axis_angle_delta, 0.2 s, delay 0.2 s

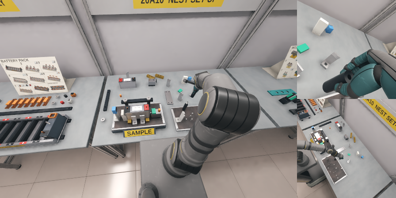R 439 -216 173, -1 1 -100, 67 -74 -1, 16, tips 13 26 105, 18 56 106, 4 54 107. Base. Head -6 53. Camera 14 151 689, 60 -6 -80, -10 -100 0

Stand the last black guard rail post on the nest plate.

position: -3.8 -9.4 1.4; rotation: -0.05 -0.02 1.00 15.1; gripper: 0.1; thumb: 0.0 1.1 -0.3; index: 0.0 -0.7 -0.2; middle: 0.0 -0.6 -0.2
base: 0.0 0.0 0.0
